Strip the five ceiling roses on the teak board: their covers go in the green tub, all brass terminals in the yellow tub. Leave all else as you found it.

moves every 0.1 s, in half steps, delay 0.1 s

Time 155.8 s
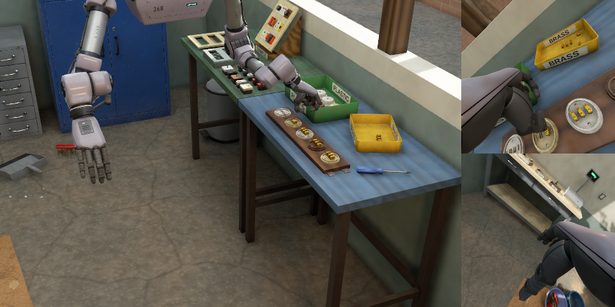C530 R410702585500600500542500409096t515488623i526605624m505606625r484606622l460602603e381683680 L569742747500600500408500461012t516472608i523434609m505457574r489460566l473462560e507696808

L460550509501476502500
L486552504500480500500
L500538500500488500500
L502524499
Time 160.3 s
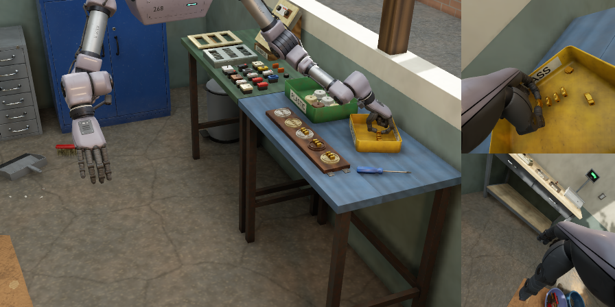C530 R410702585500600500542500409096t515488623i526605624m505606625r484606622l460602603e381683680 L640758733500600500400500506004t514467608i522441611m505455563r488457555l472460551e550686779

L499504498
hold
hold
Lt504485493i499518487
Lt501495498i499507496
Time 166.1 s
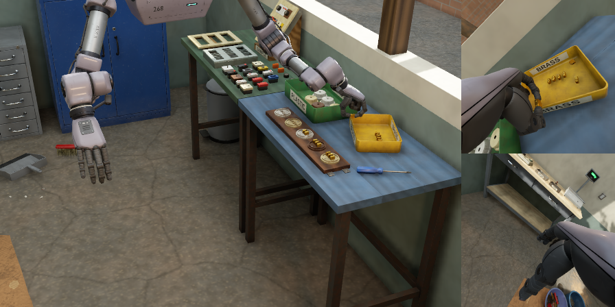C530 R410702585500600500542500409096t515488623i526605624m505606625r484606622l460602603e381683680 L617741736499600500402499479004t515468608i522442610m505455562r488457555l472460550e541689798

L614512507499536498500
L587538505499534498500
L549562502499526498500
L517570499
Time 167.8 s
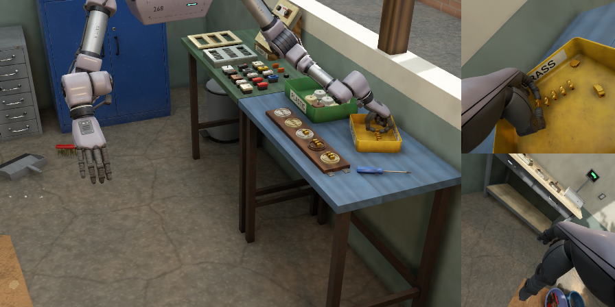C530 R410702585500600500542500409096t515488623i526605624m505606625r484606622l460602603e381683680 L640758738500600500400500506007t515470608i522440610m505455562r488457555l472459550e550685784

L500472500t500503500i500497500
L503452501t500505500i500494499m500501504r500501503l500502502
L498438501500498500500t500503500m500501506r500501505l500501504
L471436498500484500500t501500500m500501506r500501505l500501504
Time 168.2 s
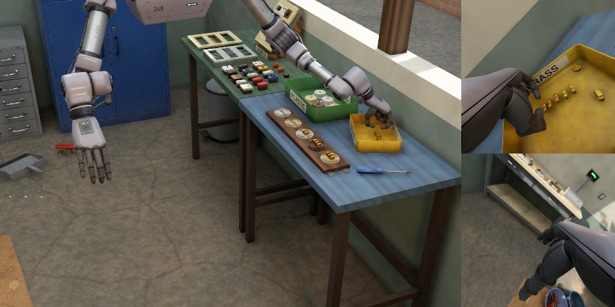C530 R410701585500600500542500409096t515488623i526605624m505606625r484606622l460602603e381683680 L640753738500600500400500505011t515473608i522437610m505455562r488457556l472459551e552684788

L438442494501470502500m500500506r500501505l500501505
L403464488501466502500m500500506r500501505l500501504
L382488486501472502500m500500505r500501504l500501504
L369500485501476502500r500501503l500501503
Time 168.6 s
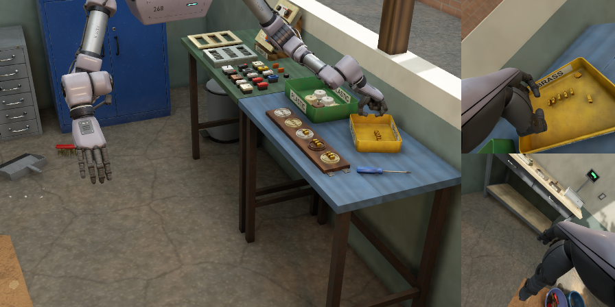C530 R410702585500600500542500409096t515488623i526605624m505606625r484606622l460602603e381683680 L628741736500600500401500488013t516473608i523434609m505456571r489459563l473461557e549684796

L370504487501480502500
L372502486500484500500
L371502485500484500500
L372504486501482502500
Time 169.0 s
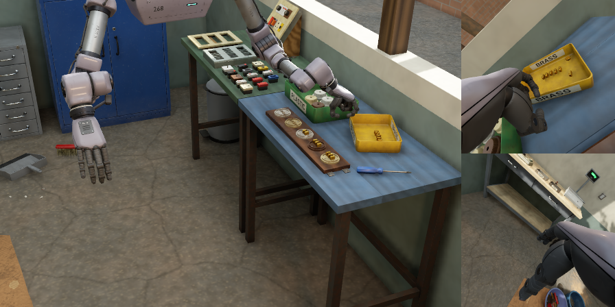C530 R410701585500600500542500409096t515488623i526605624m505606625r484606622l460602603e381683680 L600740734501600500404501473012t516473608i523434609m505456574r489460566l473462560e531694797

L374508486501482502500
L390522487501482502500
L415538489501480502500
L454550494501476502500
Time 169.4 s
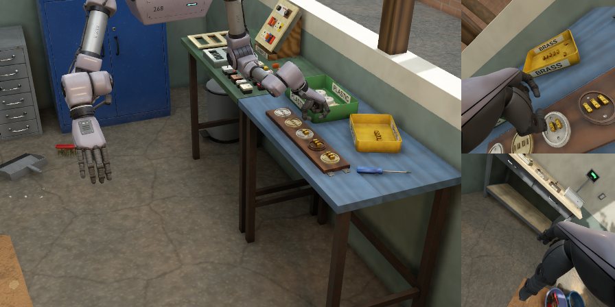C530 R410701585500600500542500409096t515488623i526605624m505606625r484606622l460602603e381683680 L575742731500600500408500460012t516473608i523434609m505456574r489460566l473462560e507701790

L483554496500476500500
L499540498500484500500
L500526500
L500514500
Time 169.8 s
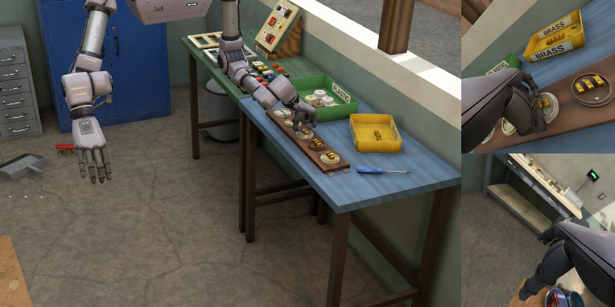C530 R410701585500600500542500409096t515488623i526605624m505606625r484606622l460602603e381683680 L569752730500600500416500446012t516473608i523434609m505456574r489460566l473462560e501702784

hold
hold
hold
L500504500t500499500i500501500
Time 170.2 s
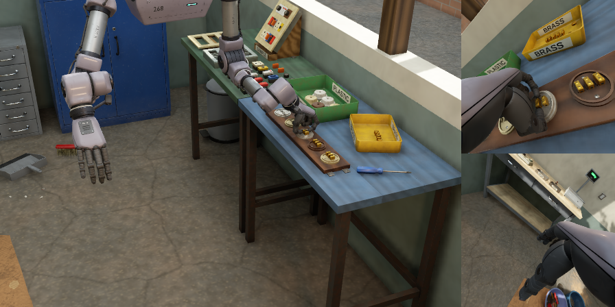C530 R410702585500600500542500409096t515488623i526605624m505606625r484606622l460602603e381683680 L569754730500600500416500446012t516473608i523434609m505456574r489460566l473462560e501702784

L500508500t500496500i500505500
L500506500
Lt500497500i500504500
L498504501t500500501i500504500
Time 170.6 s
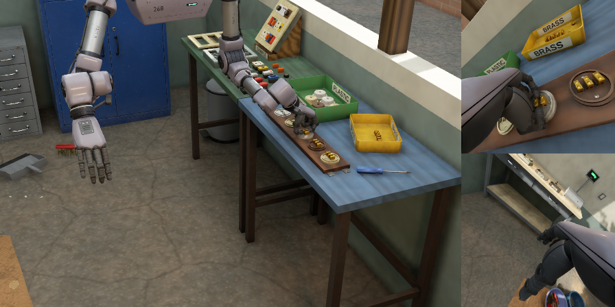C530 R410701585500600500542500409096t515488623i526605624m505606625r484606622l460602603e381683680 L569755730500600500416500446007t516470608i522439609m505456574r489460566l473462560e501702784

Lt500503500i500504500
Lt500499499i500503499
L498504501t501489495i499509494m500500498r500500498l500500498
Lt503480491i499516490m500500497r500500497
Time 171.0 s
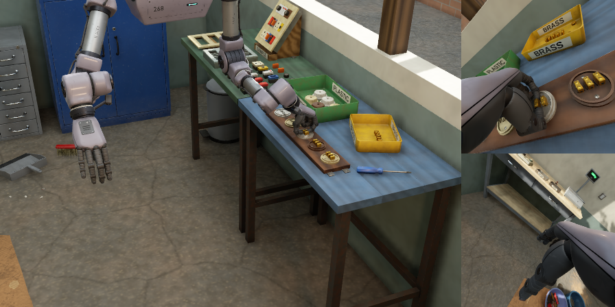C530 R410702585500600500542500409096t515488623i526605624m505606625r484606622l460602603e381683680 L569755730500600500416500446006t515470608i522441609m505456574r489460566l473462560e501702784

L498502501t503479489i499517488m500500497r500500497l500500497
L498498501t503479490i498519488m500500497r500500497
L499492503t504479489m500500497r500500497l500500498
L499488503t504479489i499520487m500500497r500500497l500500498
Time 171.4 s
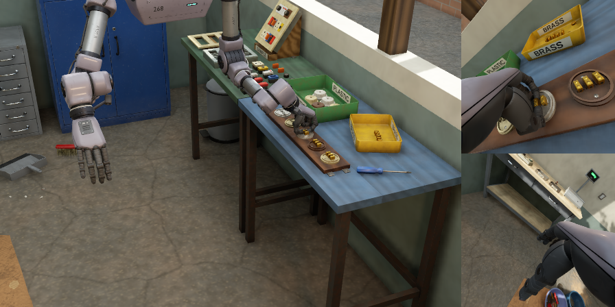C530 R410701585500600500542500409096t515488623i526605624m505606625r484606622l460602603e381683680 L569755730500600500416500446003t515467608i522442609m505456570r489459562l473462556e501702784

L501482502t504478488i499521486m500500497r500499497l500500498
L501468502500508500500
L503458501498516501500m500500497r500499497l500499498
L514454498500520500500
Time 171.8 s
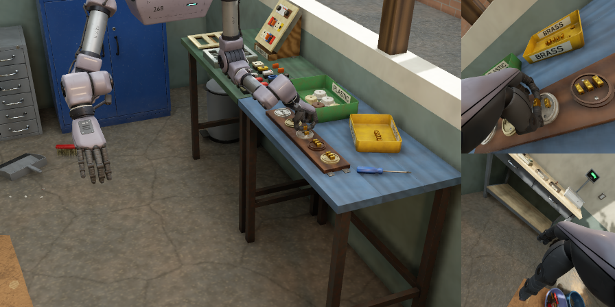C530 R410701585500600500542500409096t515488623i526605624m505606625r484606622l460602603e381683680 L569749730500600500413500451001t512465607i522442610m505456566r488458558l473462554e501702786

L533450490500520500500
L565462478500518500500i498521485m500499498r500499499l500499498
L596480469500516500500
L616492465500518500500
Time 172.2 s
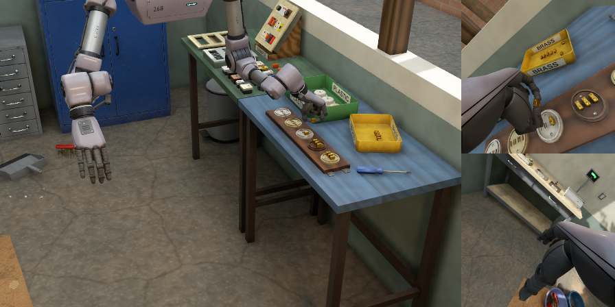C530 R410702585500600500542500409096t515488623i526605624m505606625r484606622l460602603e381683680 L579742727500600500407500462001t512465607i522442609m505456563r488458556l472461552e508701786

L621496462500518500500
L623500461499518498500
L625500461499522498500
L623502461497532499500
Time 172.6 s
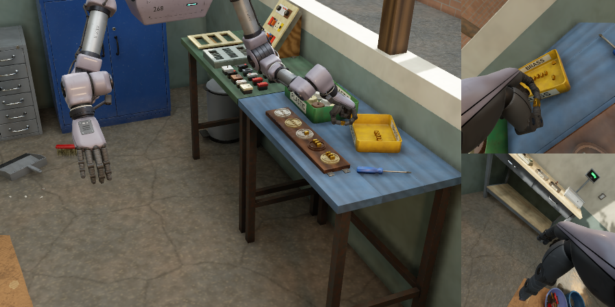C530 R410702585500600500542500409096t515488623i526605624m505606625r484606622l460602603e381683680 L605741719499600500403500475001t512465607i522442609m505455563r488457556l472460551e529697780

L616508465497540499500
L588534472499538498500
L557560481499530498500t509479489l500499500
L522570490499516498500
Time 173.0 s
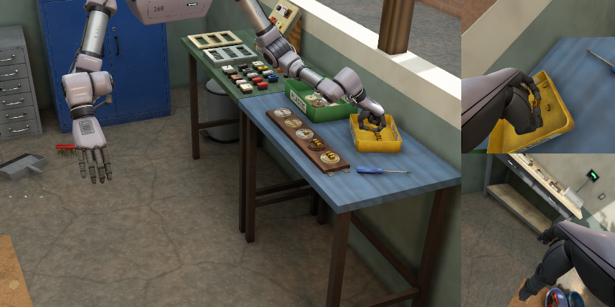C530 R410702585500600500542500409096t515488623i526605624m505606625r484606622l460602603e381683680 L627746712499600500400499502001t512465607i522442609m505455563r488457556l472460551e544690771

L503564497
L497548499
L497530499
L497514499
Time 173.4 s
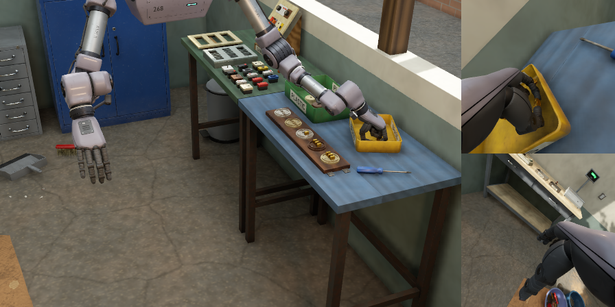C530 R410702585500600500542500409096t515488623i526605624m505606625r484606622l460602603e381683680 L629758711500600500400500506002t514466607i522442610m505455563r488457556l472459551e544689764

hold
hold
hold
L500500500
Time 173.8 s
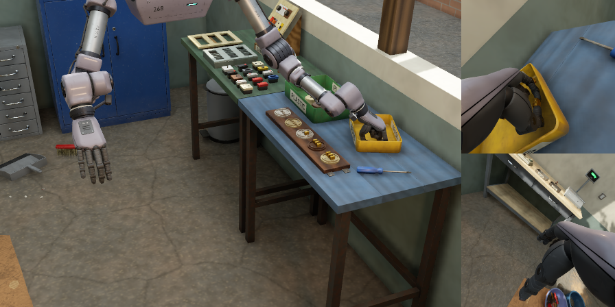C530 R410702585500600500542500409096t515488623i526605624m505606625r484606622l460602603e381683680 L629758711500600500400500506002t514466607i522442610m505455563r488457556l472459551e544689764

hold
hold
hold
L498504501t507481490i499520486
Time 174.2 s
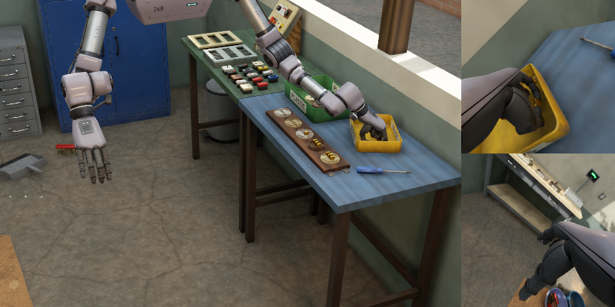C530 R410702585500600500542500409096t515488623i526605624m505606625r484606622l460602603e381683680 L629758711500600500400500506002t514466607i522442610m505455563r488457556l472459551e544689764

L496506502t503491496i499510494
Lt500500501i500501500
L497502503500498500500t500501500i500499500
L499492503
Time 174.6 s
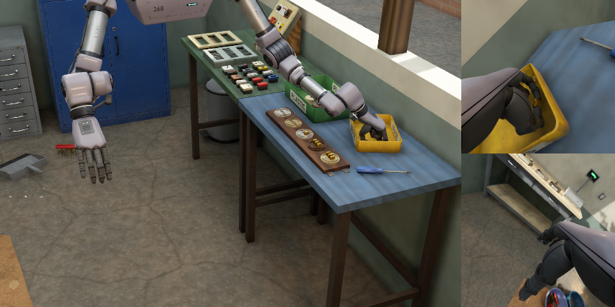C530 R410701585500600500542500409096t515488623i526605624m505606625r484606622l460602603e381683680 L629758711500600500400500505004t513467607i522440611m505455563r488457556l472459551e543689764

L498480501t500501500
L500460500t500501500i500499499
L498444501500498500500t501506500i501494499m500500502r500501502l500501501
L483436505501490502500t502507501i501493499m500501506r500501505l500501504
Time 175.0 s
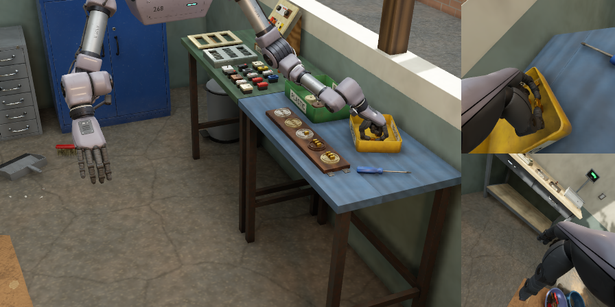C530 R410701585500600500542500409096t515488623i526605624m505606625r484606622l460602603e381683680 L629752711500600500400500505007t513469607i522439610m505455563r488457556l472459551e544689767

L463436510501480502500t502505501i501496500m500502507r500503506l500501504
L427458519501470502500t501500501m500501507r500502506l500501505
L400482526500464500500m500500505r500501505l500501504
L386498528500468500500m500499504l500501503
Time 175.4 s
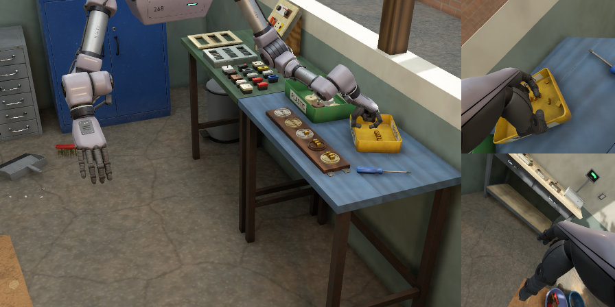C530 R410702585500600500542500409096t515488623i526605624m505606625r484606622l460602603e381683680 L615740715500600500401500485013t515474609i523434609m505457572r489460564l473461557e538693776

L384502529501478502500r500500502l500501502
L385502531501482502500m500500501
L385502531501482502500
L384504529501482502500
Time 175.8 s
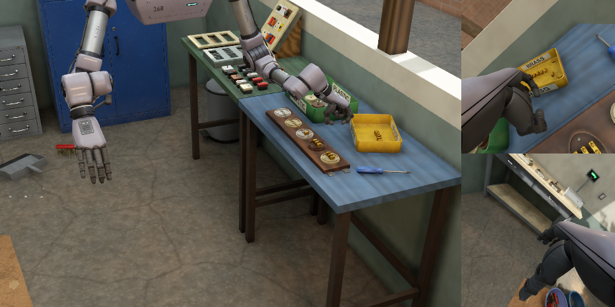C530 R410702585500600500542500409096t515488623i526605624m505606625r484606622l460602603e381683680 L590740722500600499405500470013t515473609i523434609m505456574r489460566l473462559e520700782

L392510528501484502500
L416528522501482502500
L439544516501480502500
L468550507503476501500
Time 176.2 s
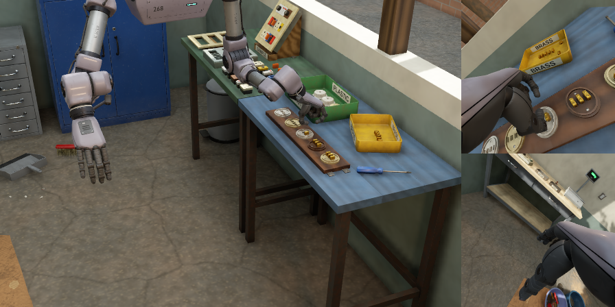C530 R410702585500600500542500409096t515488623i526605624m505606625r484606622l460602603e381683680 L573744726500600499409500459013t515473609i523434609m505456574r489460566l473462559e506702784

L490548502502474499500
L502534499500484500500
L500522500
L500512500
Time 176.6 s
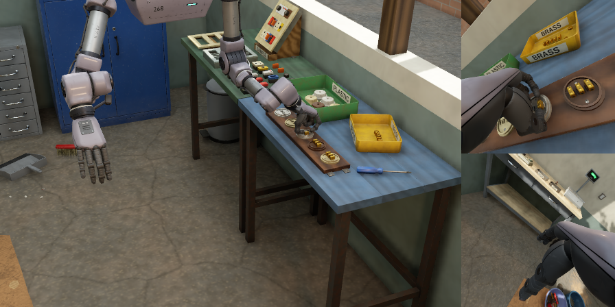C530 R410701585500600500542500409096t515488623i526605624m505606625r484606622l460602603e381683680 L570753727500600500416500446013t515473609i523434609m505456574r489460566l473462559e502702781

hold
hold
hold
L500504500t500499500i500501500
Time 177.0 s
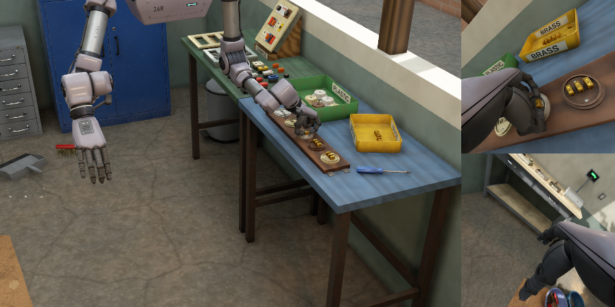C530 R410701585500600500542500409096t515488623i526605624m505606625r484606622l460602603e381683680 L570754726500600500415500447013t515473609i523434609m505456574r489460566l473462559e502702780

L500508500500498500500t500496500i499505500
Lt500496500
L499506503i499504500
Li500504500
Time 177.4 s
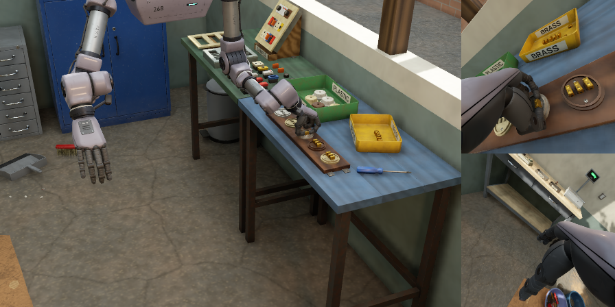C530 R410701585500600500542500409096t515488623i526605624m505606625r484606622l460602603e381683680 L570754726500600500416500446007t515470608i522439609m505456574r489460566l473462559e502702780

L499506503t500498500i499504500
Lt500503500i500502500
Lt501493497i499506497m500500499r500500499l500500499
Lt502484493i499513492m500500497r500500497l500500497
Lt504478489i499518488
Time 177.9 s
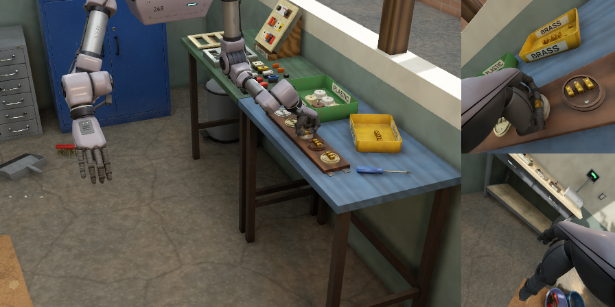C530 R410702585500600500542500409096t515488623i526605624m505606625r484606622l460602603e381683680 L571754726500600500416500446006t515470608i522442609m505456574r489460566l473462559e502702780

L496500502m500500497r500500497l500500498
L496496502t504478489i499519487m500500497r500500497l500500498
L496490502m500500497l500500498
L499484503500502500500i498520486m500500497r500500497l500500498
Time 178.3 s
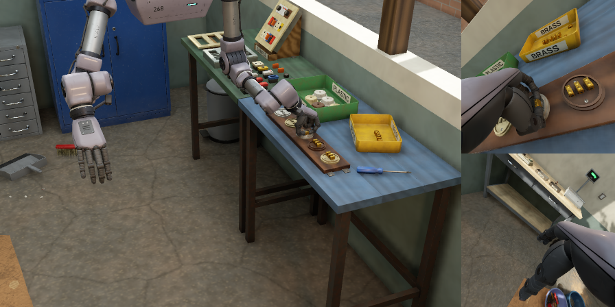C530 R410702585500600500542500409096t515488623i526605624m505606625r484606622l460602603e381683680 L570754726500600500416500446004t515468608i522441609m505456570r489460561l473462556e502702780

L499472503500508500500
L503456503500512500500i498522483m500500497r500499497l500499498
L515450500500516500500
L533450494500520500500m500500497l500499498
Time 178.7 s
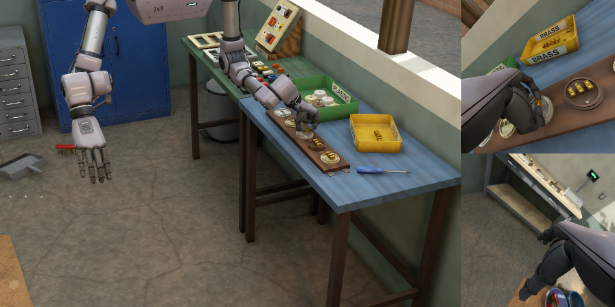C530 R410701585500600500542500409096t515488623i526605624m505606625r484606622l460602603e381683680 L570749727500600500413500450003t515466608i522441611m505456566r489460558l473462553e502702782

L562464488500518500500m500499498r500499499
L593480483500518500500
L615492478500520500500m500499499r500498499l500499499
L621496477500520500500
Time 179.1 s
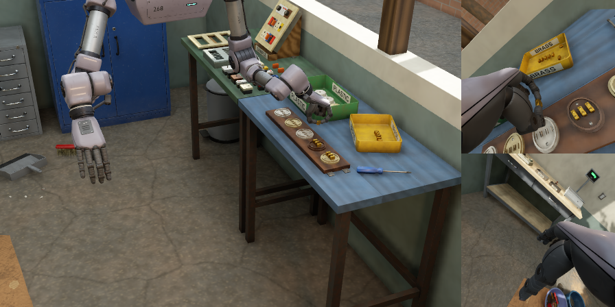C530 R410702585500600500542500409096t515488623i526605624m505606625r484606622l460602603e381683680 L583742724500600500407500463003t515466608i522441611m505456563r488459556l473461552e515701783

L624500478500518500500
L626500478497520499500
L625502476497530499500
L617510479499540498500
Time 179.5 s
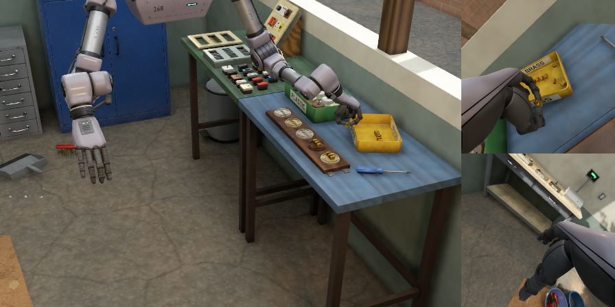C530 R410701585500600500542500409096t515488623i526605624m505606625r484606622l460602603e381683680 L609741720499600500403499477003t515466608i522441611m505455563r488457556l472460551e535695779

L585536485499538498500
L552562490499530498500
L520570496499518498500
L502562499
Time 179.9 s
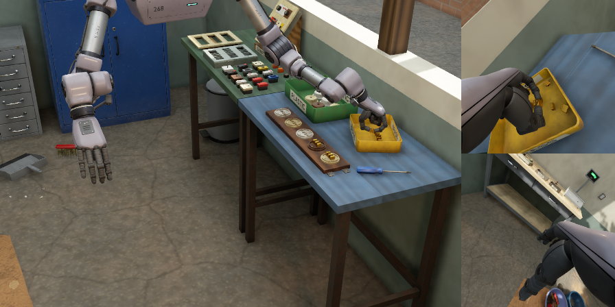C530 R410702585500600500542500409096t515488623i526605624m505606625r484606622l460602603e381683680 L629748716499600500400499503003t515466608i522441611m505455563r488457556l472460551e545689773

L496544500
L497528499
L499514498t503481489i498522482
hold
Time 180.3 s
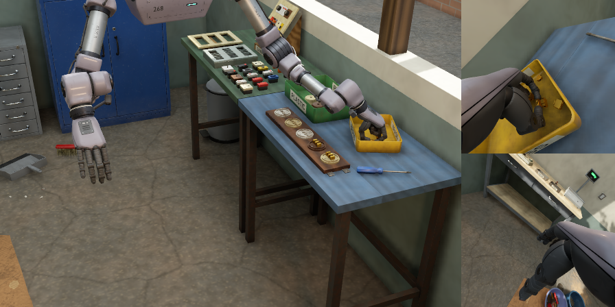C530 R410701585500600500542500409096t515488623i526605624m505606625r484606622l460602603e381683680 L630757716500600500400500506004t515467608i522441610m505455563r488457556l472460551e544689769

hold
Li498521485
hold
L500500500500500500500
